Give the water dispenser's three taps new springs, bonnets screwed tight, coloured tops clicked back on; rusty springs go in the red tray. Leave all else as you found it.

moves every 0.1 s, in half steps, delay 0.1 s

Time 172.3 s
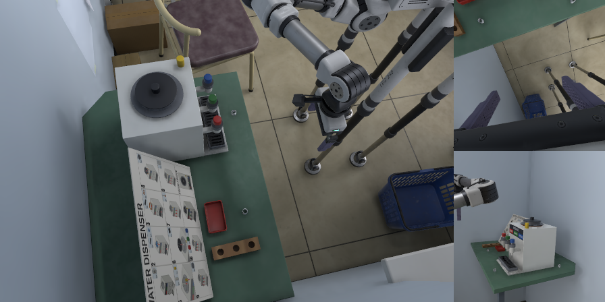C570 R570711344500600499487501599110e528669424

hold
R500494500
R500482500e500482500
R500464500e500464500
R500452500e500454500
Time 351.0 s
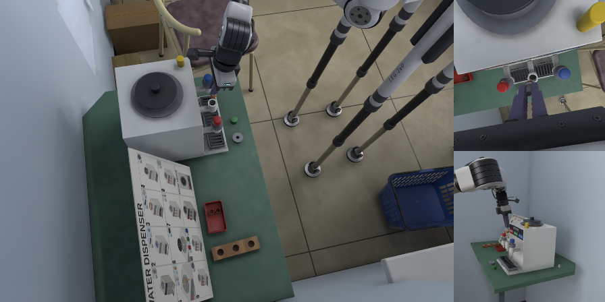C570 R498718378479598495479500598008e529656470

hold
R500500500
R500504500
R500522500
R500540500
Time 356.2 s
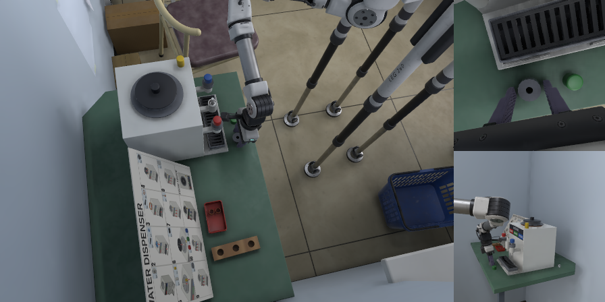C570 R521780365479598496480500598048e517687450

hold
hold
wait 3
R500478502
R500452502e502478516
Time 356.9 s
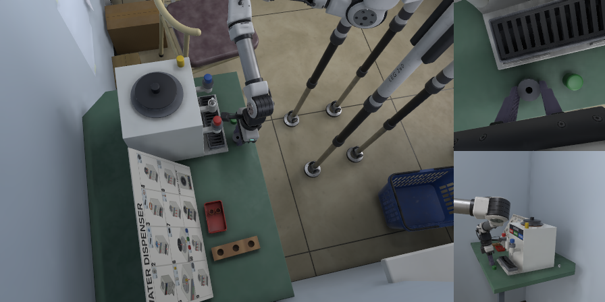C570 R521780365479598496480500598035e517686450

R497424506
R495406511
R490396517
R489394523
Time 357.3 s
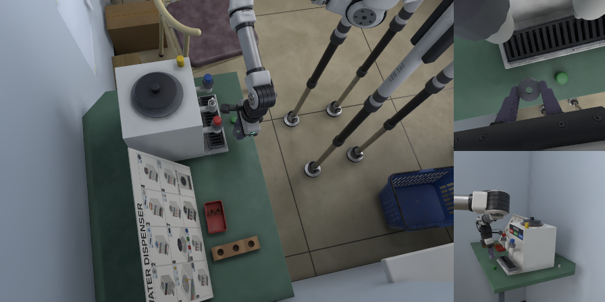C570 R520765366479598496480500598035e518679454

R487394527
R483396528
R471402529
R454410529e527464541
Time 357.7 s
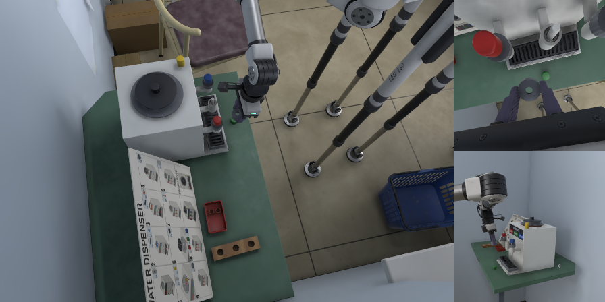C570 R517743372479598496479500598035e523664462

R433430526500500498500
R421454523
R428478516
R449494510
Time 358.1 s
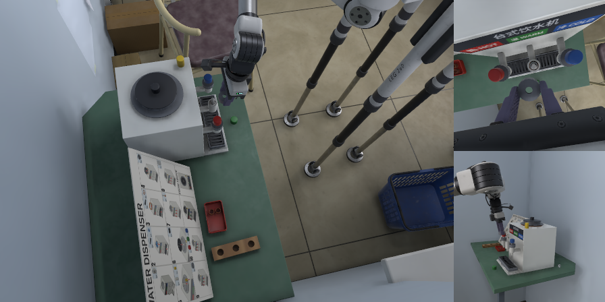C570 R503727378480598496479500598035e527659470

R473500503
hold
hold
R500500500
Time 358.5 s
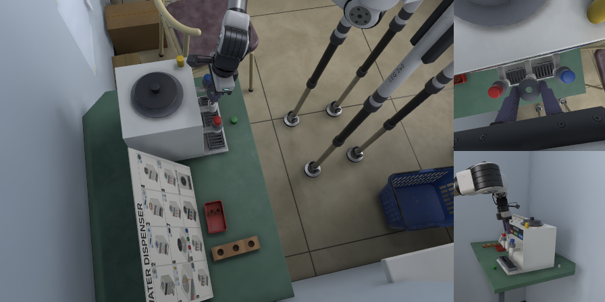C570 R498726378480598496479500598035e527660470

R500502500
R500518500
R502536500
R502544500
R502544500
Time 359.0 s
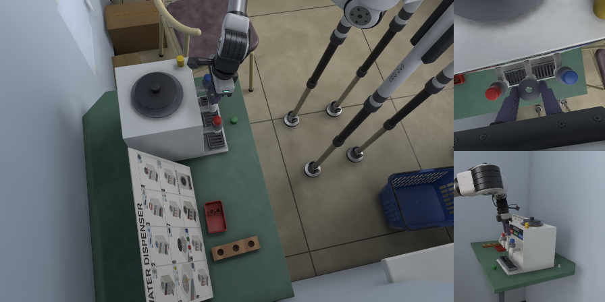C570 R498731378480598496479500598035e526662470

R500540500
R500538500
R500526500
R500514500500500500511
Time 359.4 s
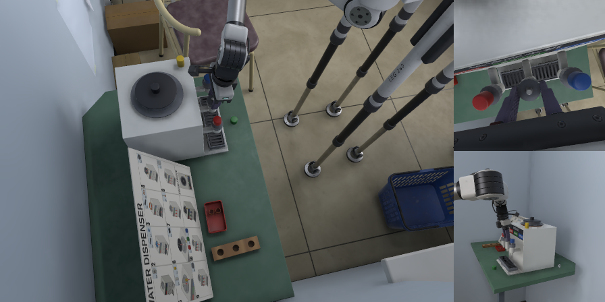C570 R498739378479598496480500598036e525665469

hold
hold
hold
hold
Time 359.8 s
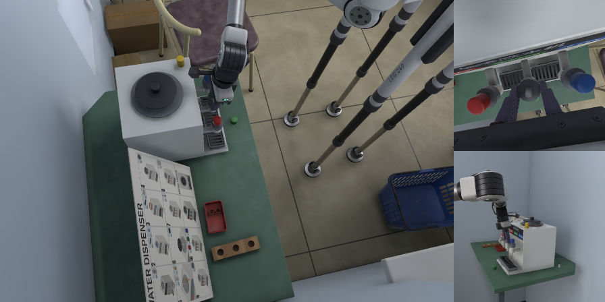C570 R498741378479598496480500598040e525666469

hold
hold
hold
R498498500
R496496500502492500500
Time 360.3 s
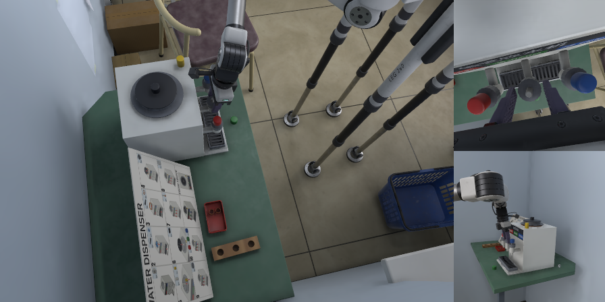C570 R498741378480598496479500598047e525666469

R498496500510456503500
R498498500518416504500
R500500500522396504500
R500500500520398502500
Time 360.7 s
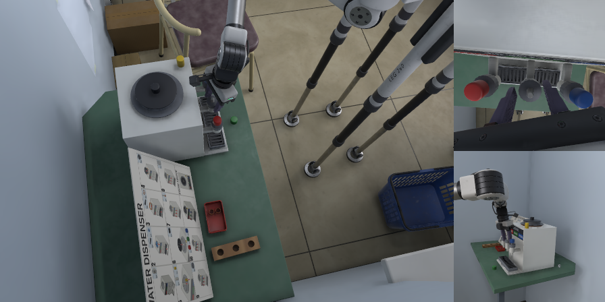C570 R497740378479598496435489575047e525664468

R500500500514434502500
hold
hold
R500500500500500500482
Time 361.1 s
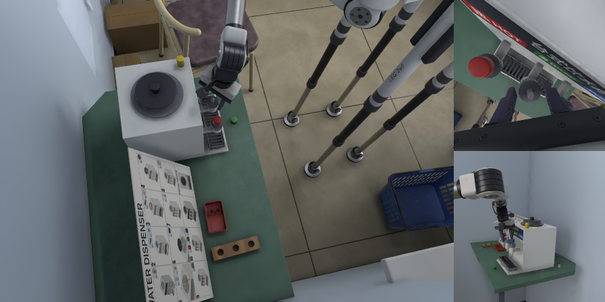C570 R497740378480598496416485552047e526663468

hold
hold
hold
hold
hold
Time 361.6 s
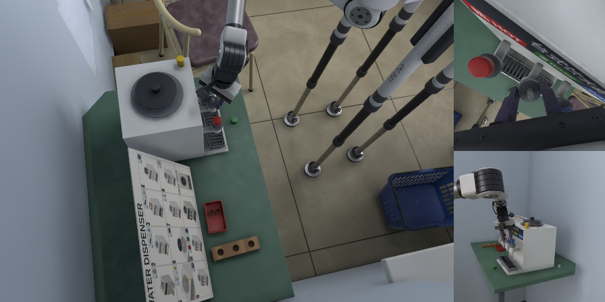C570 R497740378480598496416485552036e526663468

R500500500498508500500
R500500500490546499490
R500500500482586496500e498514502
R500500500476606495500
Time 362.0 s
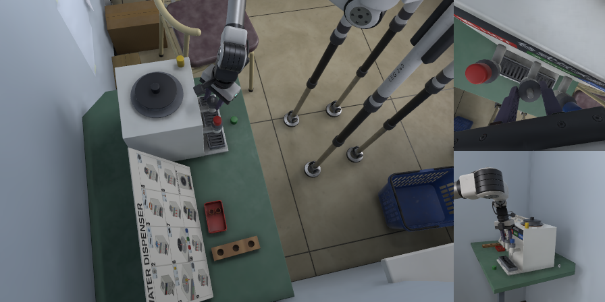C570 R497740378479598496437489577036e525664468

R500502500476612495500
R500504500476612495500
R500502498474612495500
R500502498474612497500
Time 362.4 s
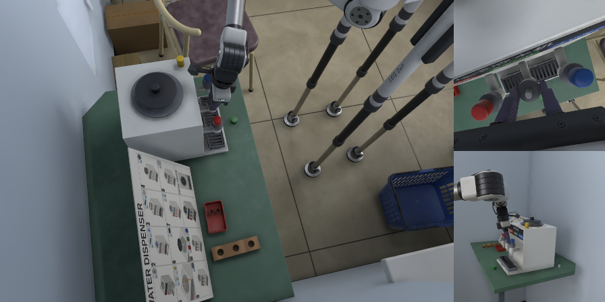C570 R497740378480598497513505599036e525666468

R500500498474612497500e499522506
R500502498474612497500
R500502498472612499500
R500502498474610499500
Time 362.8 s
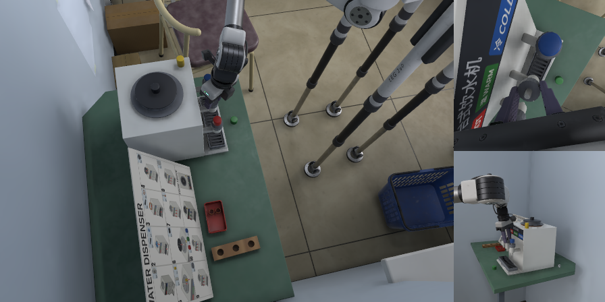C570 R497740379481598498575516565036e525669469

R500502498474610499500
R500504498476612499500
R498502498476612499500
R498502498476612499500e500522504
